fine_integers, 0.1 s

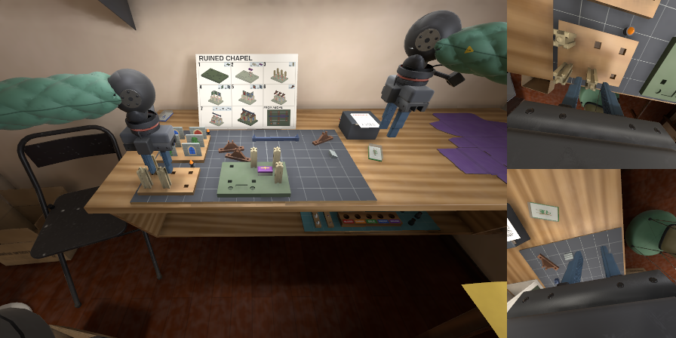R 705 -222 183, 1 -1 -100, -97 -23 0, 34. L 514 364 93, 0 0 -100, 22 -97 0, 36. Camera 143 20 462, 74 17 -65, 22 -98 0
70529,-22236,18257,24618,-19499,128,3380,51384,36358,9332,31199,3546,-74,3611

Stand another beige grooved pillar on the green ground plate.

70532,-22203,18260,24615,-19500,136,3380,51435,36437,7980,31175,3682,-79,3611
